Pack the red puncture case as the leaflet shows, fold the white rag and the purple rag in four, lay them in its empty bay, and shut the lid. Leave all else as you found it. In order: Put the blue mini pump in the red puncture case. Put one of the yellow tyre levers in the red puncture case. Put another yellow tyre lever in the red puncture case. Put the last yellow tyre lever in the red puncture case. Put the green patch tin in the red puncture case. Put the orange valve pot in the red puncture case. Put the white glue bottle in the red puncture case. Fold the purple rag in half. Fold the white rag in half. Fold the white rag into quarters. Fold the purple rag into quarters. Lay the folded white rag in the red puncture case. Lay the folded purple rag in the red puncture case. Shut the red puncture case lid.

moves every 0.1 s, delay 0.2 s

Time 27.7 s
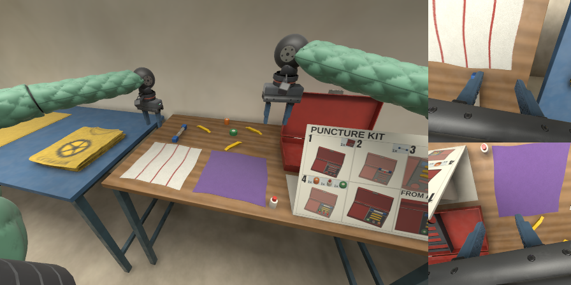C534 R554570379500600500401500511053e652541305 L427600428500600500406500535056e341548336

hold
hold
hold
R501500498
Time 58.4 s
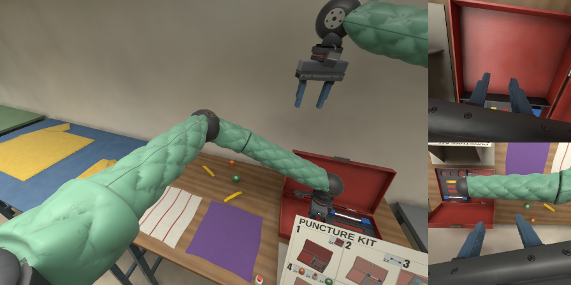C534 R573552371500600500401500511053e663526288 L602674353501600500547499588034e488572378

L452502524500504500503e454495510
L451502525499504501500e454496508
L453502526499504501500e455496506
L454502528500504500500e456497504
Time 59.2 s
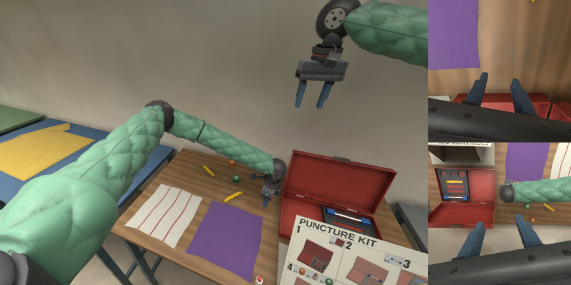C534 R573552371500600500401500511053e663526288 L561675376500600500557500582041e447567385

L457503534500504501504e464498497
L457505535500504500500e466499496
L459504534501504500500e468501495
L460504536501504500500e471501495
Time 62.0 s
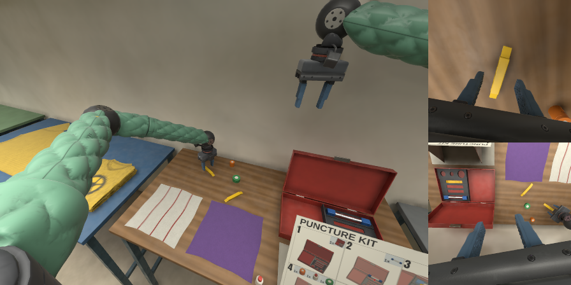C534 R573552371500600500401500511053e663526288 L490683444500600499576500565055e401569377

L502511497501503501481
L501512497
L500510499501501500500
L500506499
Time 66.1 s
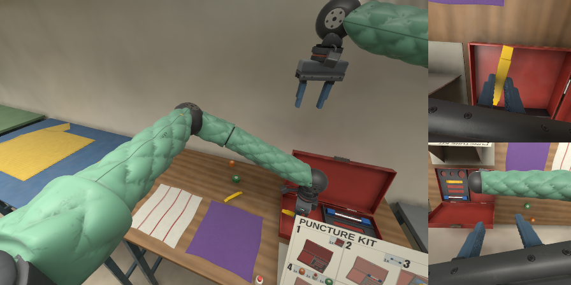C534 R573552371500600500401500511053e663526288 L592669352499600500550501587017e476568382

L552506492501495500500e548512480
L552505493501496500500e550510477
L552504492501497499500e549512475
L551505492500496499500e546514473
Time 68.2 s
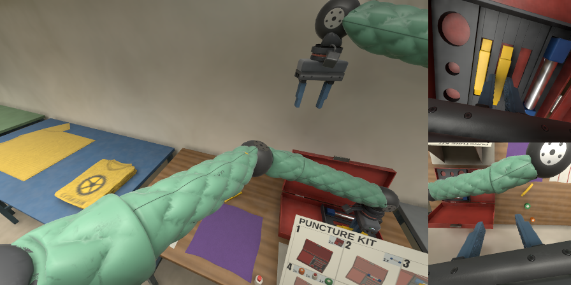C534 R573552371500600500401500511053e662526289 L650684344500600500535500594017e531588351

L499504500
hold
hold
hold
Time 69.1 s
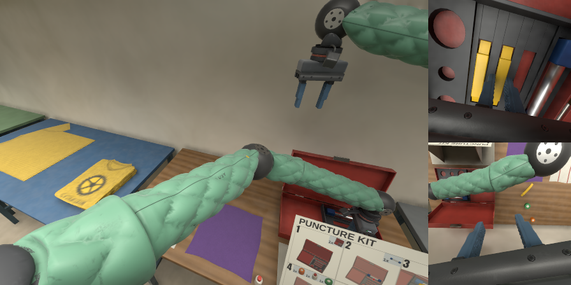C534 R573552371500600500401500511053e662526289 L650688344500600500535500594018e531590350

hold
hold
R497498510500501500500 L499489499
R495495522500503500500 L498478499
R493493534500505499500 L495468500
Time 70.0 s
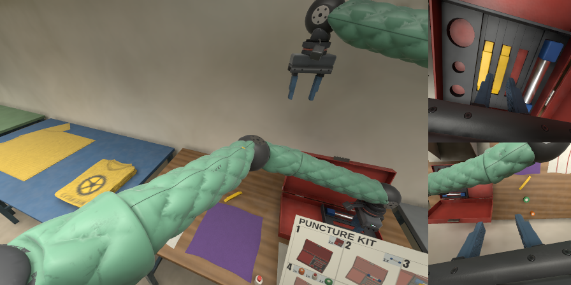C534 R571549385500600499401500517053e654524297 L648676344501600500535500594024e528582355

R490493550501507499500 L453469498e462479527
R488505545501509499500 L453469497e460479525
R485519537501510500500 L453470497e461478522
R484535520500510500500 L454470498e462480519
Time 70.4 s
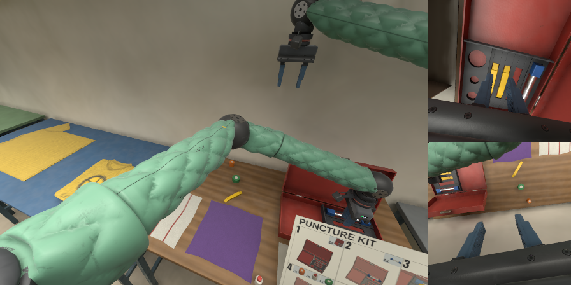C534 R568545407500600500404500528053e640521309 L630661343501600501535499594024e511570367

R483546504501509500500 L454468498499500501500e460478518
R483551493501508500500e503526505 L453469497e460479515
R485550490500507500500e504524503 L454470497e459482514
R484548489500507500500 L453468499e459480512
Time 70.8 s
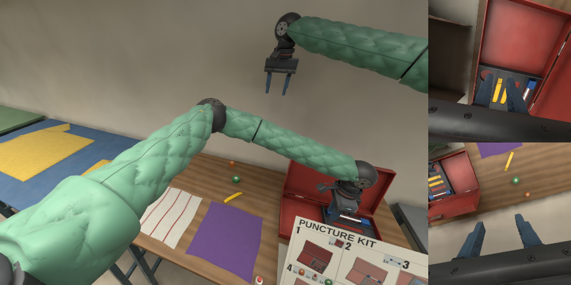C534 R561559417500600500409500541053e633527316 L611648342501600500535499594024e494559376

R484551489500507500500 L453471498e459483510
R485550489500507500500 L454469498e456481509
R485550488500507500500 L453469497e455480507
R485549489500507500500 L454469498
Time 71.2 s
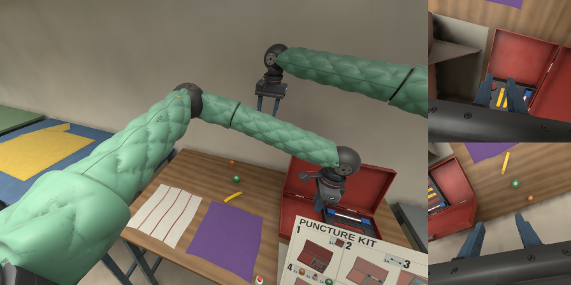C534 R555581413500600500414500551053e636536317 L591634341501600500535499594024e476550382

R484550489500507500500 L454470498
R485549489501507500500 L454470498
R485551489500507500500e496526505 L454469498500500501500e455482499
R485550489500507500500e495524505 L457471497e458482497
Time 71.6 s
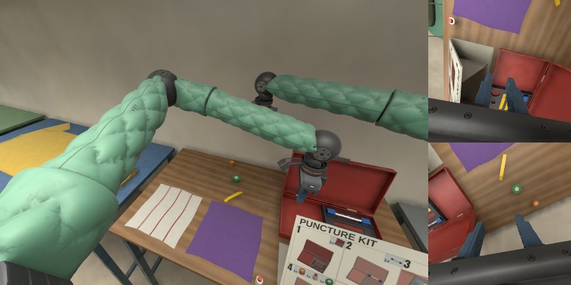C534 R549602409500600500420500560053e636546318 L571621341501600500535500594024e456541384

R485549489500507500500e494526505 L462475498
R485550488500507500500e493527505 L469480498
R485549489500507500500e493528504 L479486499
R486550489500507501500e492530504 L489493499
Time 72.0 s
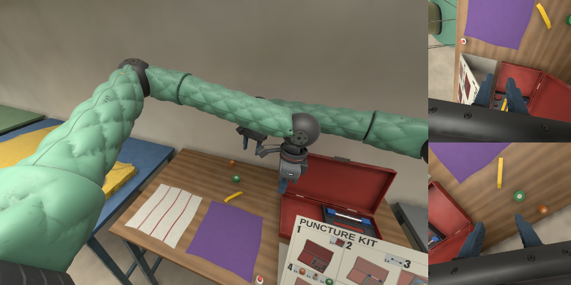C534 R543624404500600500427500568053e635557320 L553608340501600500535499594024e437533383

R486549490501507500500e491527504
R486550489501507500500e491528503
R485548489500507500500e488530504
R486549489500507500500e488530503
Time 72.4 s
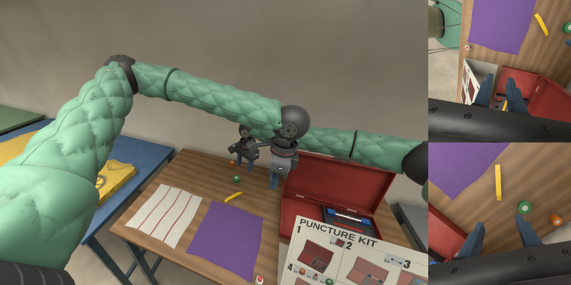C534 R536647400500600500435500576053e632569322 L547604340500600500535500594024e431531382

R486548489501507500500e488530502
R487545489500506500500e489527501
R488539491500506500500e488526501
R491530493501505500500e491521500
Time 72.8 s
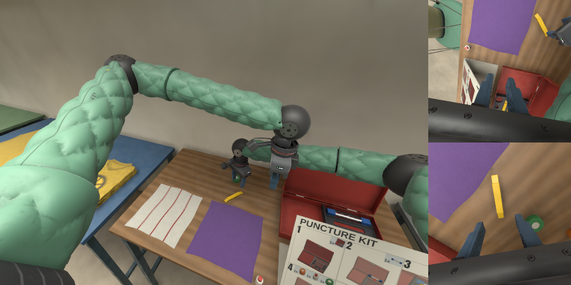C534 R530668396500600500443500582053e627581323 L547604340500600500535500594024e431531382

R494523494500503500500e493515500
R497512497e496508500
Re498504500
hold
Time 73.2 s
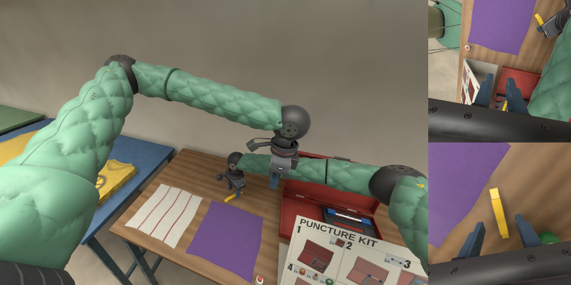C534 R526682393501600500449501586053e623589323 L547604340500600500535500594024e431531382

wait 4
R501500499
hold
hold
hold
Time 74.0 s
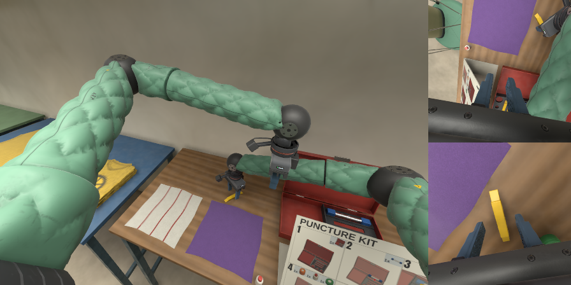C534 R526683393500600500449501586053e623590323 L547604340500600500535500594024e431531382

R502505500501500501485
R503511501501500501482
R503513501
R501511500
R500507500
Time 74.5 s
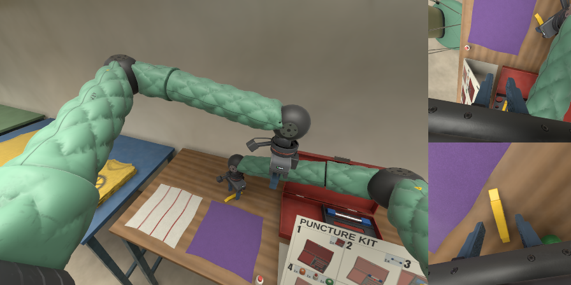C534 R526685393500600500449500586053e623591322 L547604340500600500535500594024e431531382

hold
hold
R501500498500500500464
hold
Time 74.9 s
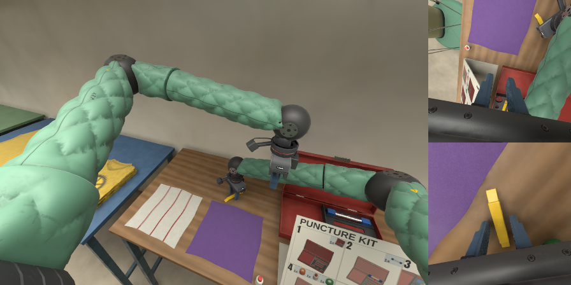C534 R526688393500600500449500586035e623593322 L547604340500600500535500594024e431531382

R500500499
hold
hold
hold
R502489497e502493501
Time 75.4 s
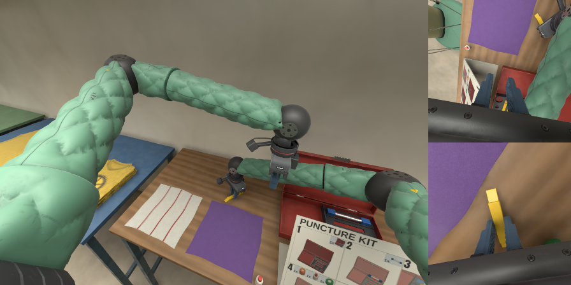C534 R527688393500600500449500586017e623593322 L547604340500600500535500594024e431531382

R505478493500501500500e509486499
R514474482500504500500e522485491
R522479470500506500500e532488483
R529485462500508500500e537492477 L501500498
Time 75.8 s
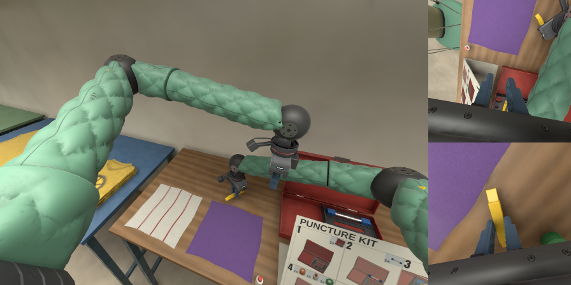C534 R528682391500600500451499587017e625590322 L547604340500600500535500594024e431531382

R533491459500509500500e539494473
R537494459499510500500
R540495461499510500500
R543496464499510500500e540496463
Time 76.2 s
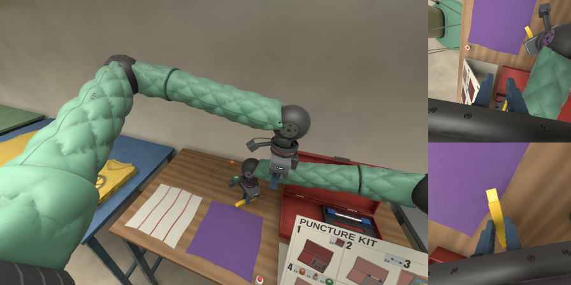C534 R541676375500600501462499592017e641585312 L547604340500600500535500594024e431531382

R545497468499510500500e537494463
R548498472499510500500e536493461
R549499474500510500500e534494459
R550499477500510500500e531496458
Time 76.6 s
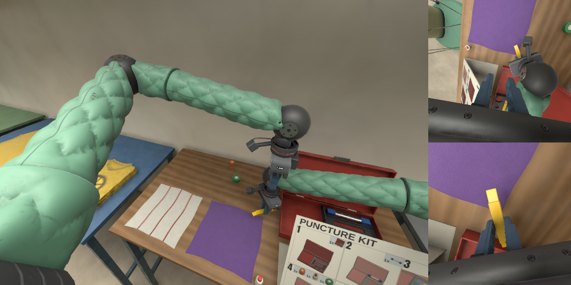C534 R560674361500600500476499597017e658583297 L547604340500600500535500594024e431531382

R551499479500509499500e529494458
R551500481499509499500e526494459
R551500484499510500500e523496459
R552500486500510500500e521495459
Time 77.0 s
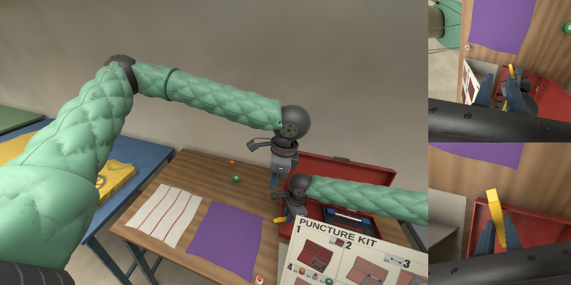C534 R582674352500600501491499600017e673580278 L547604340500600500535500594024e431531382

R554500487500510500500e519493460
R552500490500510500500e516494463
R554500493500510499500e514494465
R554500498500509499500e510495472
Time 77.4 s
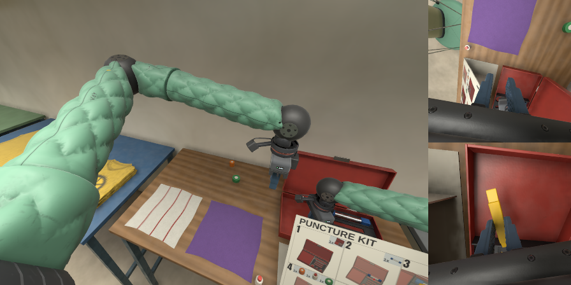C534 R606674346499600500506500600017e683577259 L547604340500600500535500594024e430531382

R553500502500509499500e508494477
R554500507500510499500
R551500511500510500500
R548502512500509500500
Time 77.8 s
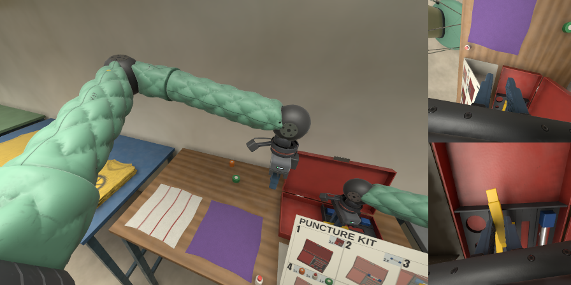C534 R630674346500600500521500598017e688575245 L547604340500600500535500594024e430531382

R542503511500508499500
R530507508500506499500e499502503
R517510505500503499500e498502507
R508507502e499501504
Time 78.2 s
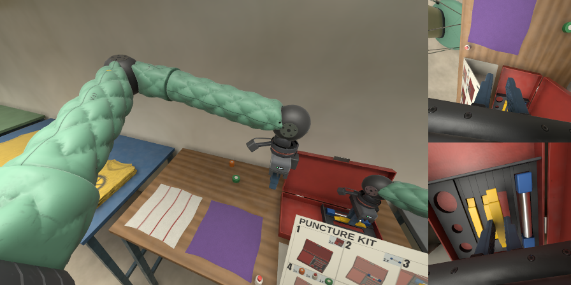C534 R650675351500600500533500594017e689575241 L547604340500600500535500594024e430531382

hold
R499500499501500500500
hold
hold
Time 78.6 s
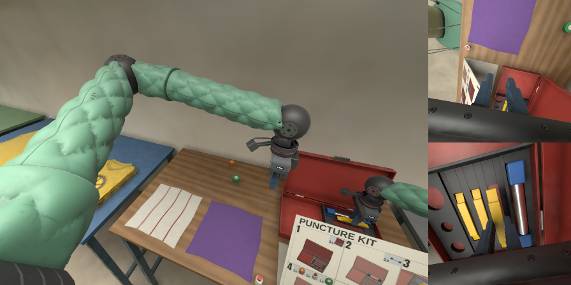C534 R653678352500600500535500594017e689575241 L547604340500600500535500594024e430531382

hold
hold
R498499500
R497499500
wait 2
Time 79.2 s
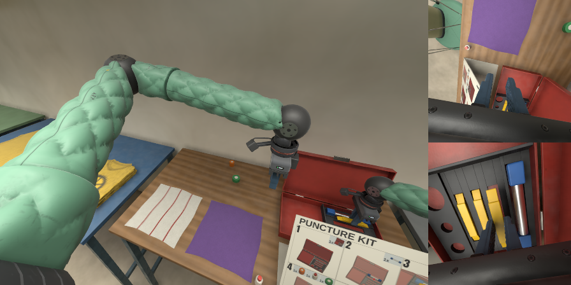C534 R653678352500600500535500594017e689575241 L547604340500600500535500594024e430531382

hold
R499508500
R499516500500501500500
R499518499
R499516499
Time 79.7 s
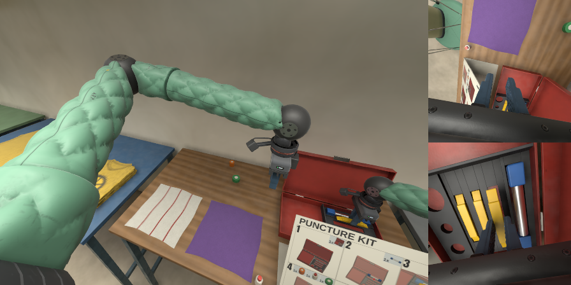C534 R653679352500600500535500594017e689575242 L547604340500600500535500594024e430531382

R498512500500500500500
R498509500
hold
R499501499
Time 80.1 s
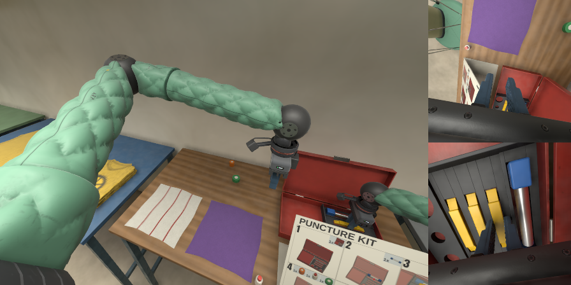C534 R653686352500600500536500593017e688579243 L547604340500600500535500594024e430531382

hold
hold
R499500499500500500510
R499500499500500500507
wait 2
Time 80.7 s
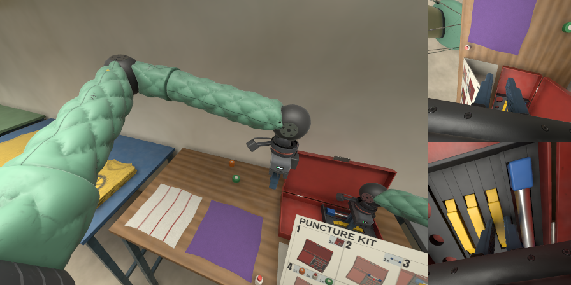C534 R653687352500600500536500593017e688579243 L547604340500600500535500594024e430531382

hold
hold
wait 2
R499494500 L497508508500503500503
R499488500 L496517517500507500508
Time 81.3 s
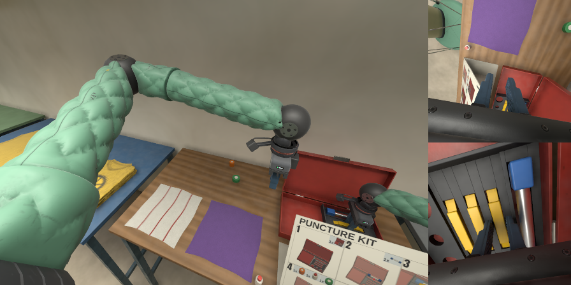C534 R653687352500600500536500593024e688579243 L547604340500600500535500594024e430531382

R499485499e501491501 L494525526500509500500
R500485499e501492500 L493530532500511500513
R502484499e501494499 L492533536500513500500
R504482497 L491536539500515500506
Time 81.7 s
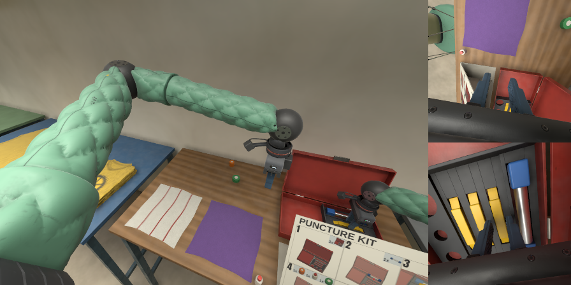C534 R653683352500600500536500593024e688577243 L546611347500600500543500590032e427536383

R507482496 L492535539501515499500
R511485494 L492537540501514499506e491520500
R518489493 L492537540501514500500
R524494491e502497491 L492535539500514500506
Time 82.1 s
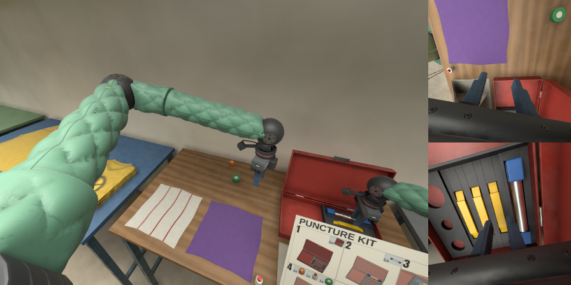C534 R655676351500600500536500593024e689574239 L543626364500600500561501579044e421546383

R526496489e502495491 L492535539500514500500
R526497489e502496491 L492536540501514499506
R527497489 L492536540501514499500
R526496489 L492535540501514500506
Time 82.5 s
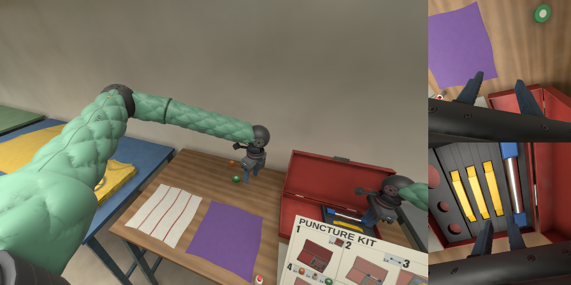C534 R665673348500600500535500593024e691572233 L540642382499600499577501564056e419554383

R524497489 L492537539501514500500
R523497490 L492536539501514499506
R523497491 L492536540500515499500e510520501
R521497491 L492535539500514500505e512517501
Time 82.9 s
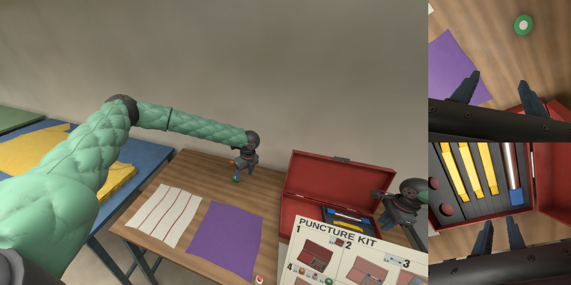C534 R676672343500600500536500593024e692571227 L537657399499600500589501546068e419562383

R517497493 L494533537501513500500e514518501
R513497494 L494530533501512500503e512520500
R511498495 L495523526501509499500e510515500
R509498495 L496515517501506499500
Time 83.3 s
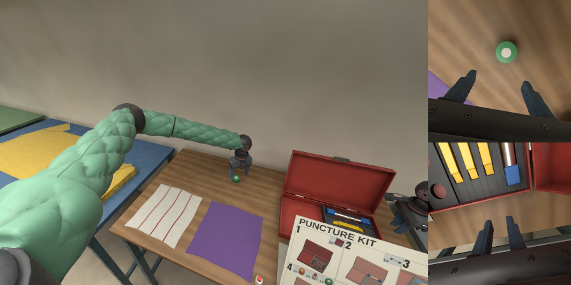C534 R686671340500600500536500593024e693570222 L534673416499600499596501526079e422570383

L498507508
R501499498
hold
L499500499
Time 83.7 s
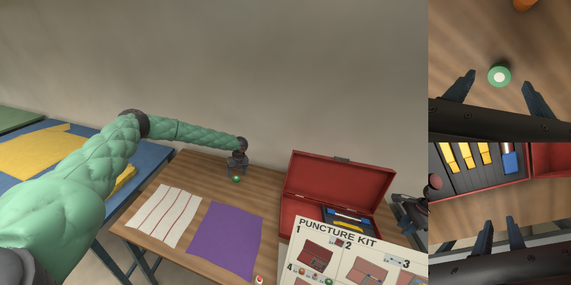C534 R690670338500600500536500593024e693570220 L533680425500600500599500517082e425574383

hold
hold
L498500500
L497501500
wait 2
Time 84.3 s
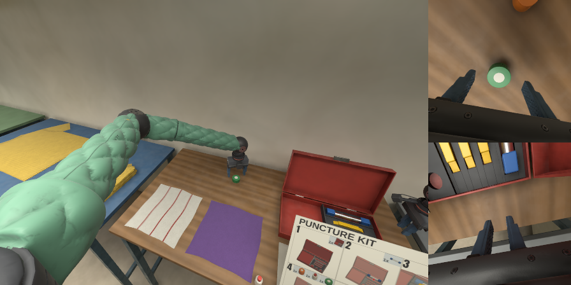C534 R690670338500600500536500593024e693570220 L532680425500600500599500517082e424574383

hold
L500507498500501500483
L501514497500501500482
L500516497
L499513499
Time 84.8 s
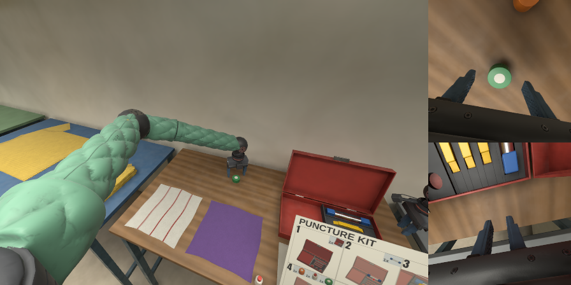C534 R690670338500600500536500593024e693570220 L532681425500600500599500516082e425575383

L498508499
hold
hold
L499500500500500500460
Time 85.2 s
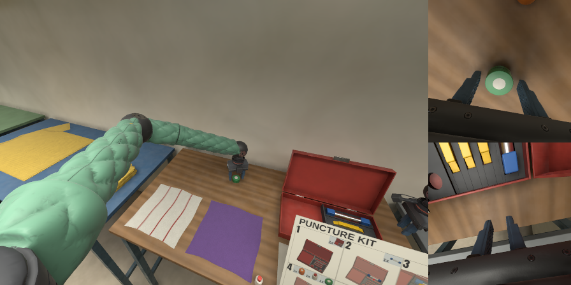C534 R690670338500600500536500593024e693570220 L533687424500600500599500516064e426578383

L499500500500500500460
L499500499500500500460
L499500499500500500490
L499500500500500500490
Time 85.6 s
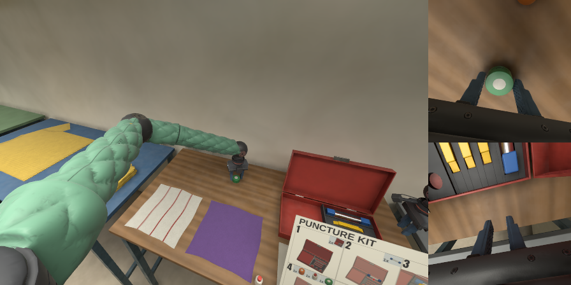C534 R690670338500600500536500593024e693570220 L533687424500600500599500516045e426579383

L499500500500500500490
hold
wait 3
L500490498
L503479495e502489502
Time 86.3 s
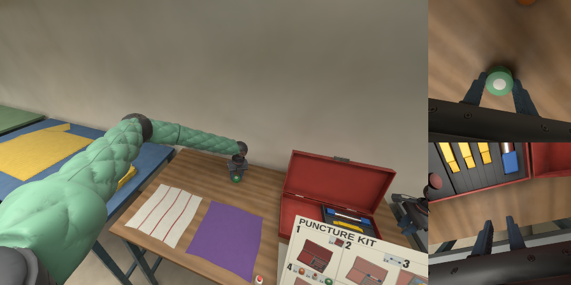C534 R690670338500600500536500593024e693570220 L533687424500600500599501516045e426579383

L512474486500502499500e506485503
L521475477500504500500
L528479469500505500500
L533484465500505500500
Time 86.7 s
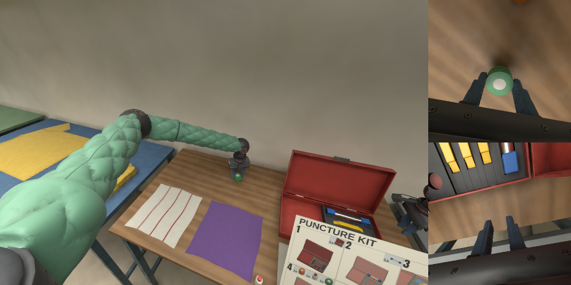C534 R690670338500600500536500593024e693570220 L535680421500600500599500515045e426574384

L534487463500505500500e528495503
L535487463500506500500
L536486462500506500500
L535488463499506500500e532497501
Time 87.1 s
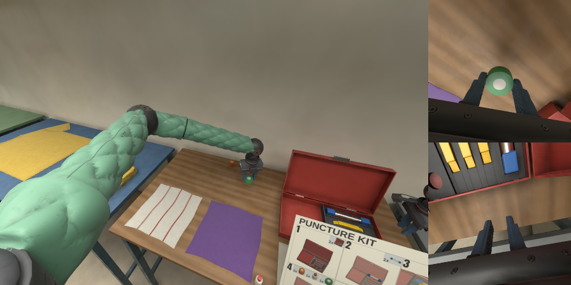C534 R690670338500600500536500593024e693570220 L549672407500600500600500507045e434570385

L535489462499506499500
L536491462500506499500
L535493462500506500500
L535495462500506500500e539500497
